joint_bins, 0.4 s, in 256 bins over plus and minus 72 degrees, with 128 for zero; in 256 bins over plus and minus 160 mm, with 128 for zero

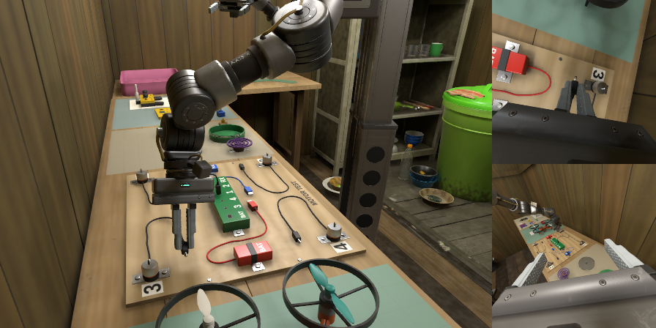R joints 21 47 -5 133 -60 11 -113, 424 -163 441, 24 94 -25, 97 -24 7, 110. L joints 25 54 -35 53 -55 -50 -5, 405 709 50, -6 47 -88, 91 39 14, 12. Torso joints 929. Base. Camera 251 1223 449, 6 -91 -41, -100 -7 0

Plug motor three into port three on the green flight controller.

128 128 128 128 128 128 128 255 105 138 151 151 129 146 164 0 128 128 128 128
